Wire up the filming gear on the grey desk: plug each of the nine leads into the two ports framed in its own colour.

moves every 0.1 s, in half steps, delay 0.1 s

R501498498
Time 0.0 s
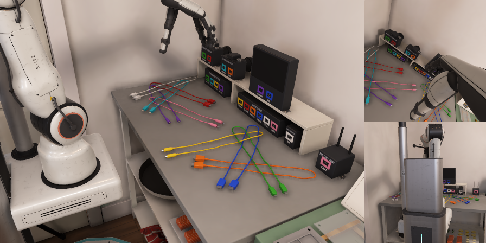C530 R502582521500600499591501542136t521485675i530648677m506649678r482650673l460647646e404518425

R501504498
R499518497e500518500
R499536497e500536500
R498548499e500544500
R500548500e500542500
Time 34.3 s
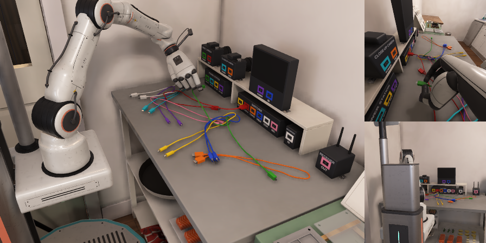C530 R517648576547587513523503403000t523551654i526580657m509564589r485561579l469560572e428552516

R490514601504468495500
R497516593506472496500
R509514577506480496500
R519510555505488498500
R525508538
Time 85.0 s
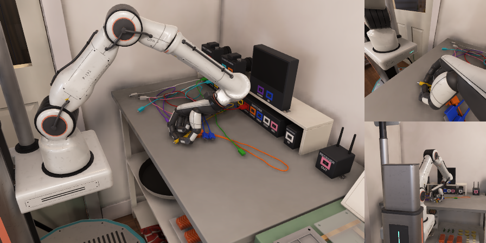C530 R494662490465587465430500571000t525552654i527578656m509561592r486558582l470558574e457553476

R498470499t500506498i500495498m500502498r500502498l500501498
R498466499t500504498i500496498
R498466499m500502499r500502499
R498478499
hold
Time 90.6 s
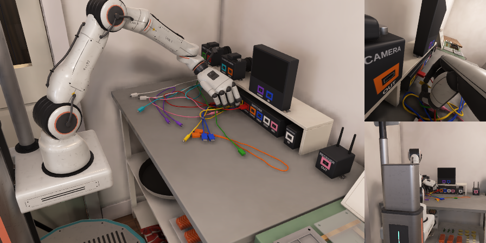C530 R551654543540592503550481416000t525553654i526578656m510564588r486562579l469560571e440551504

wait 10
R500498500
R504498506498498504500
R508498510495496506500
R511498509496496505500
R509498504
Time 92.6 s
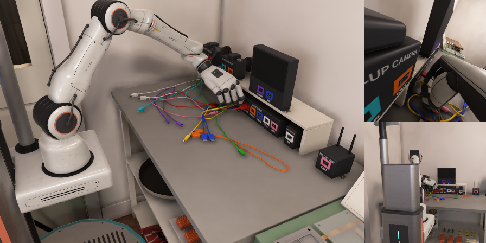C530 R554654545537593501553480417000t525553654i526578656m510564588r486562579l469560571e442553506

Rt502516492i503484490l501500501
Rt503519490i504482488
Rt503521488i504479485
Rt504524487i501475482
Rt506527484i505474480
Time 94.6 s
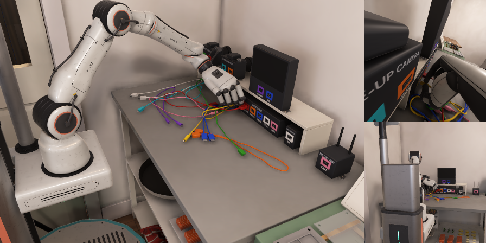C530 R555654546541591501547480414000t523554654i526578656m509564588r486562579l469560572e444555508

R513500506501502498500
R516500507t506528483i506473481
R518502508
hold
hold
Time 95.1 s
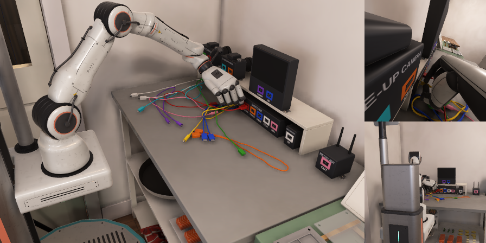C530 R556655547542591500545479413000t521554654i526578657m509564588r486562579l469560572e444556509

hold
hold
R506500501
R501498498
R501500498
R500500500
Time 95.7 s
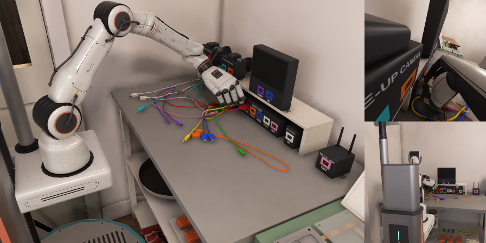C530 R556654547542591501546479413000t521554654i526578657m509564588r486562579l469560572e444556509

hold
hold
Rt504515492i503485491
Rt499500500i500499500
Rt500499500i500501500
Rt500498500i499502500
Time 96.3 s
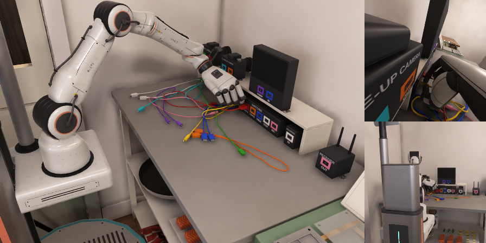C530 R556654547542591501546480413000t521553654i527579657m509564588r486562579l469560572e444556508

Rt500498500i499502500
Rt500497500i499503500
Rt500497500i499503500
Rt500497500i500503500
Rt500499500
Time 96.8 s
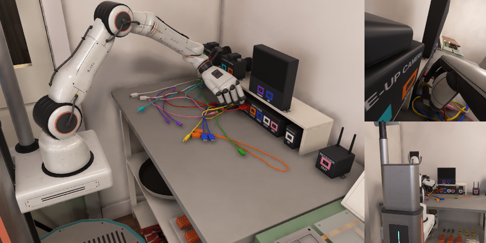C530 R556655547542591501546479414002t521549654i526582656m509564588r486562579l469560572e444556509

R500498496t500501500i500503501
R498498495
R492498494
R483500490505500498500
R476502485512502492500
R477504483518504490500r501500500l499500500
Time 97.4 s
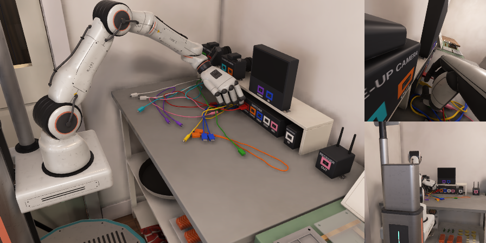C530 R554654546543590502546480413002t521550654i526584656m509564588r486562579l469560572e443554508

R482506485518504490500i500500501
R491502491512504492500t501500500i499500500m500499505r501498503l500498503
R495498496t502500501m500497510r499496505l501499505
Rt503500501m499498512r499497510l502497508
Rm499499510r499500506l501499504
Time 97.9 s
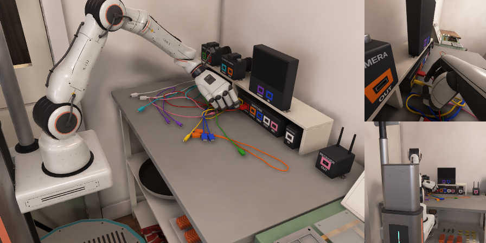C530 R551655544550586511542487410002t522550654i525584657m510562593r487560582l468558574e439550504

Rm499501507r500499504l502497505
R497498501t501505500i501494500m500501505r500499506l501499506
R496498505l501499505
Ri501494499
R497498501t500503500i501494499
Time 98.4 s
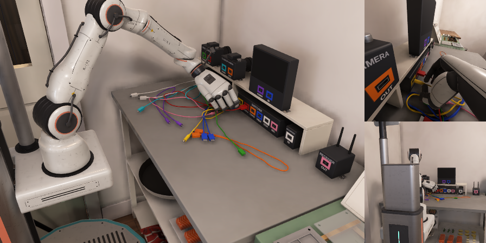C530 R551655545549586510542487410000t524553655i526581657m509562605r486557593l470555584e439550504

R498496499t500503500i501494500
R498494499t500499500i500499500
R503494499t502512494i502488493m500500498r500500498l500500498
R504494500t503524486i504478485m500499495r500500496l501500496
R504496502t505532480i506470478r500500496
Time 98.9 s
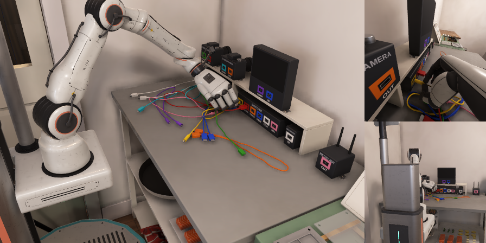C530 R550655545549586510542487410000t524555655i526577657m509562605r486557593l470555584e439550504

R507496503m500500495r500500496l501501496
R509496504m500500495r500500496l501501496
R514496504i507470478r500500496
R515494505m500500496r500501496l500501497
R516494507m500500496r500501496l500501497
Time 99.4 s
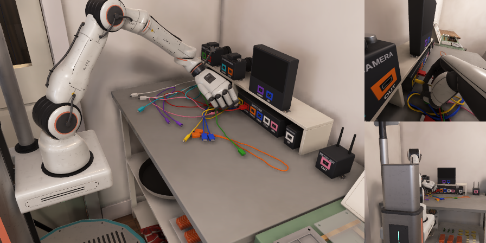C530 R551655545549587510541487410000t523557655i526578658m509562597r486557586l471556578e439551505

R516492509
Rt508529481m500500496r499501496l500501497
hold
Rm500501497r499502498l500501498
hold
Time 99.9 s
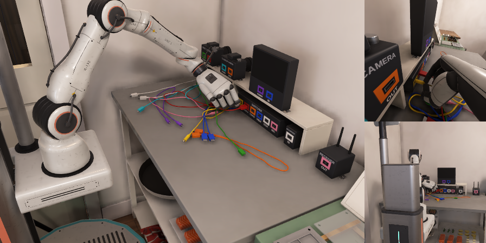C530 R552655546549587510541487410000t521557654i526577657m509562591r486558581l469558573e440552505

R505494504m500502498r500502499l500501499
R502496501
R498496499
R495498498
R495498498
hold
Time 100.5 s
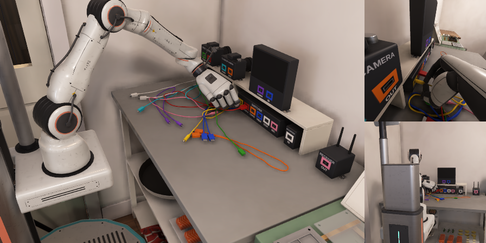C530 R552655545549587510541487410000t522557654i526577657m509564589r486560580l469559572e440551505

hold
Rt506525485i506474482m500500502l500500501
Rt504511493i503488491m500501505r500498503l501499502
Rt502493500i499506498m500498512r500497509l501497507
Rt502487501i499512500m500498513r500497512l501497510
Rt501485502i497513500m500497508l501498509
Rt500490501m500499505r500500506
